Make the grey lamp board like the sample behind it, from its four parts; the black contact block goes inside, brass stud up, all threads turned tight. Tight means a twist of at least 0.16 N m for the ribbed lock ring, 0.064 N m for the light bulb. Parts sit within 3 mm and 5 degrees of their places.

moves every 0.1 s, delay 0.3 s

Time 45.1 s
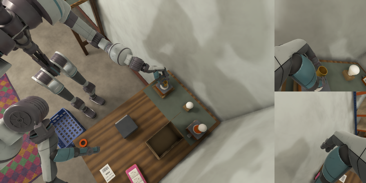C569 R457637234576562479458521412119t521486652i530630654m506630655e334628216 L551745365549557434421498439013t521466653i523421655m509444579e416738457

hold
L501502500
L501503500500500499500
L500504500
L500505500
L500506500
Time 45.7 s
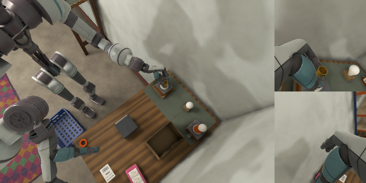C569 R457637235576562479458521412119t521486652i530630654m506630655e334628216 L551745364549557435421498439013t521466653i523421655m509444579e416738456

L500506500
L500505500
L500503500
L500503500
L500503500
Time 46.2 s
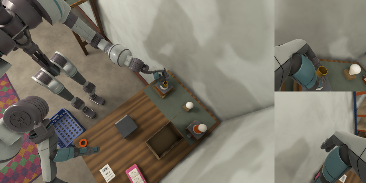C569 R457637235576562479458521412119t521486652i530630654m506630655e334628216 L551747364550557435421499439013t521466653i523421655m509444579e415739456

L500502500
L500502500
hold
L500502500
hold
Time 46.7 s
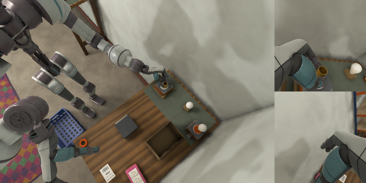C569 R457637235576562479458521412119t521486652i530630654m506630655e334628216 L551749364550557435421499439013t521466653i523421655m509444579e414739455

L500501500
hold
hold
L500500500501500501500t501495499i501505499
Lt499500500i500501500
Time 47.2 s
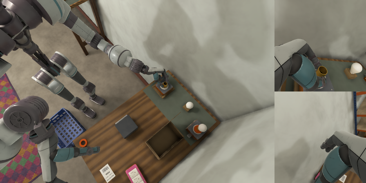C569 R457637234576562479458521412119t521486652i530630654m506630655e334628216 L551750364550557435421499439013t521466653i523421655m509444579e414739455

Lt500501500i500499500
hold
Lt500501500i500499500
L500499500t500501500i500499500
L500498500t500505500i499494500m500500501
L500496500500501500500t500508500i499491500m500501506
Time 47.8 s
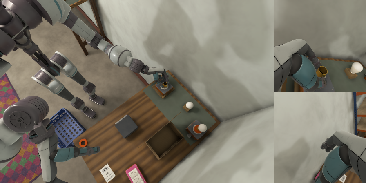C569 R457637234576562479458521412119t521486652i530630654m506630655e334628216 L551750364550558435421499439015t521467653i523420655m509444579e414739455

L499490502499503499500t500510500i498489500m500500507e506495513
L498483504498505498500t500511500i499489500m500500507
L497478505498507498500t500511500i499489500m499500507
L494475503498508499500t500511500i500489500m499501506
L486481496498508500500t500511500i500489500m500501505
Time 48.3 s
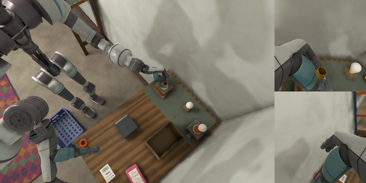C569 R457637234576562479458521412119t521486652i530630654m506630655e334628216 L551749364549558434420499440024t521473653i522412655m509445582e415738457

L475490487499509500500t500509500i500491500e498494518
L463497476500510500500t500505500e492497514
L454499469500511500500m500500501e489500509
L449503465500511500500e486502506
L447505464500512500500e487502505
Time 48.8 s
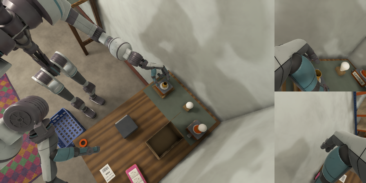C569 R457637235576562479458521412119t521486652i530630654m506630655e334628216 L546738364541554427413499450049t521489654i521395655m508445592e417734469

L447503463500512500500e489502503
L447505464500512501500e490502502
L447506464500513501500e492502501
L447505463500514500500e494502500
L447505463500513500500e496502498
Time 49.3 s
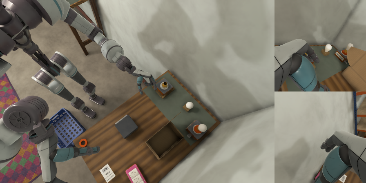C569 R457637235576562479458521412119t521486652i530630654m506630655e334628216 L517739345525555420404500470054t521493653i521392655m509446593e410735471

L447504464500513500500
L447504464500514500500
L447506464501514501500e503502493
L448506464501514501500e506502491
L449505465501514500500e506503489
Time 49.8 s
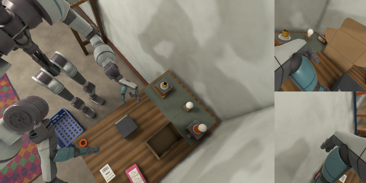C569 R457637235576562479458521412119t521486652i530630654m506630655e334628216 L487742325506555417400500493054t521493653i521392655m509446593e406737469

L450505466501513500500e505503487
L452505467501513500500e506503485
L452505467501513500500e507503483
L451507467501513500500e507504480
L451506465501513500500e506505476
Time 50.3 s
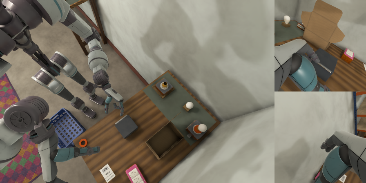C569 R457637235575562479458521412119t521486652i530630654m506630655e334628216 L461744308487557419401500515054t521493653i521392655m509446593e407739463

L450508464501513500500e505505472
L454510464501511500500e502505471
L461513466501509500500e499505471
L470514470501506500500e496505473
L477516474500504500500e492505476
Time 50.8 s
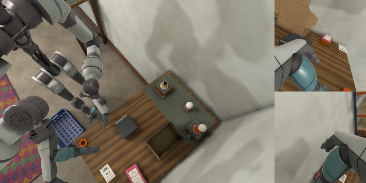C569 R457637235575562479458521412119t521486652i530630654m506630655e334628216 L431748288468559426408500540054t521493653i521392655m509446593e408742451

L483516477500502500500e490504479
L488516480e490503482
L491513484
L493511488
L497506494
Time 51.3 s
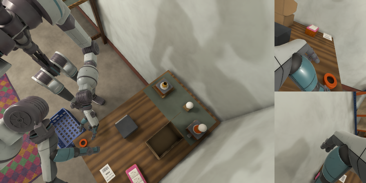C569 R457637234575562479458521412119t521486652i530630654m506630655e334628216 L414756272461560430413500549054t521493653i521391655m509446593e405744438

hold
hold
hold
hold
L498504496t500497500i500501500
L496508492t500496500i500502500
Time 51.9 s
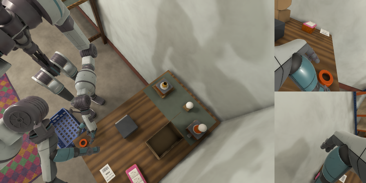C569 R457637235576562479458521412119t521486652i530630654m506630655e334628216 L411760267461560430413500549054t521493653i521392655m509446593e402745433

L495509491
L495508491t500496500i500502500
L495507492i500502500
L496506493t500497500i500502500
L497506495t500497500i500502500
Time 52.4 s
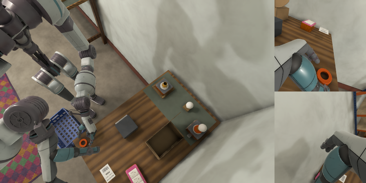C569 R457637234576562479458521412119t521486652i530630654m506630655e334628216 L410763264461560430413500549050t521489653i521393655m509446593e400746430

L497504495t500497500i500503500
L498502497t500496500
Li500503500
Lt500497500i500503500
Lt500496500
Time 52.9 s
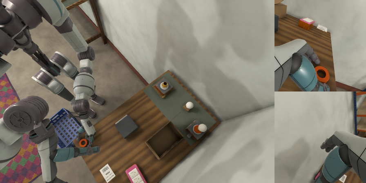C569 R457637235576562479458521412119t521486652i530630654m506630655e334628216 L408766261461560430413500549045t521486654i521396655m509446593e397746427

Li500503500
Lt500496500i500504500
L500499500
L500497500t500496500
L500492499i500505500
L500488499t500496500i500505500e506499499
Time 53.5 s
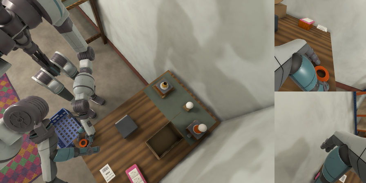C569 R457637235576562479458521412119t521486652i530630654m506630655e334628216 L408766261461560430413500549037t522480654i522400655m509446593e397746427

L500487500t500496500i500506500
L500489501i500506500
L500493500t500496500i501507500
Lt500496500i501507500
Lt500495500i501507500
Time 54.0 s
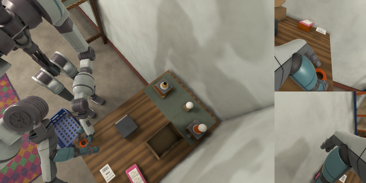C569 R457637234576562479458521412119t521486652i530630654m506630655e334628216 L408761261461560430413500549028t522475654i522407655m509446593e398746426

Lt500495500i501507500
Lt500495500i501507500
Lt500495500i501507500
Lt499495500i500507500
Lt499495500i500507500
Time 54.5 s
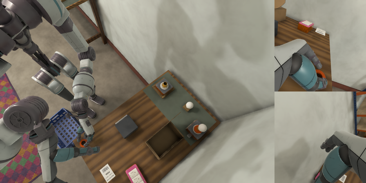C569 R457637234576562479458521412119t521486652i530630654m506630655e334628216 L408760261461560430413500549017t522469654i523417655m509446593e399746426

Lt500494500i501507500
Lt500494500i501507500
Lt500494500i501507500
Lt500494500i501507500
Lt500497500i500501500
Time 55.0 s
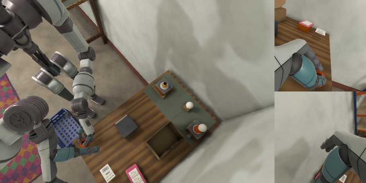C569 R457637235576562479458521412119t521486652i530630654m506630655e334628216 L408760261461560430413500549004t521461654i524428656m509446593e399746426

L503499505t500502500i499491500
L506497512t500507500i498484501
L509496516t500510499i498485499
L511496517t500512500i498488499
L511494517t500512500i499490499
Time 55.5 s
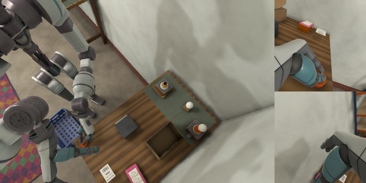C569 R457637234576562479458521412119t521486652i530630654m506630655e334628216 L408760261461560430413500549000t521456654i525433656m509446593e399746427

L511493517t500512500i499489500e514497517
L508494512t500512500i499488500
L505498507t500512500i499488500
L500503498t500512500i499489500
L495509491t500512500i500489500
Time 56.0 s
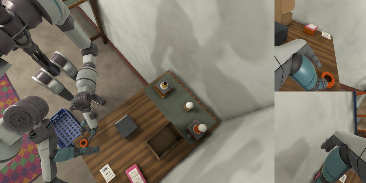C569 R457637235576562479458521412119t521486652i530630654m506630655e334628216 L414757271461560430413500549025t521473653i522410655m509445593e404745436

L492511487t500510500i500490500
L493509488
L496506493
hold
hold
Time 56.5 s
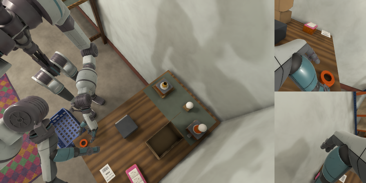C569 R457637234576562479458521412119t521486652i530630654m506630655e334628216 L413760268461560430413500549051t521491654i521393655m509445593e403745434

hold
L498504495i500499500
L495507491t500496500i500502500
L493510488
L494511488
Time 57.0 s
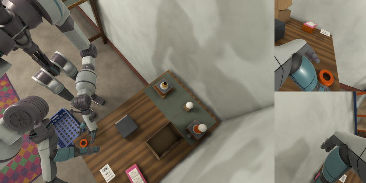C569 R457637235576562479458521412119t521486652i530630654m506630655e334628216 L412761267461560430413500549054t521492654i521391655m509445593e402745433

L494509489t500497500i500503500
L496507493t500497500e498500493
L498503496t500497500i500503500
Lt500497500i500503500
L499501500t500497500
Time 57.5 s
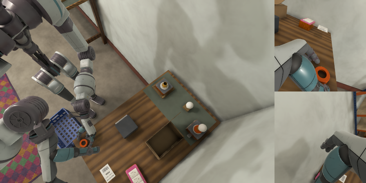C569 R457637234576562479458521412119t521486652i530630654m506630655e334628216 L409766261461560430413500549048t521488654i521394655m509445593e398746427

Lt500496500i500503500
Li500503500
Lt499496500
Li499503500
Lt499497500i499504500
L500499500t499496500
L500497500i500504500
L500493499t500496500i500504500
